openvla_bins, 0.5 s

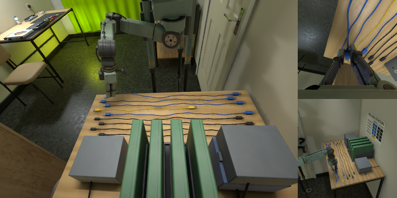R -205 -32 752, -13 73 67, 37 67 -65, 14. Camera 592, -11 -66 -74

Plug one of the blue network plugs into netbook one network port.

152 158 91 117 62 54 1
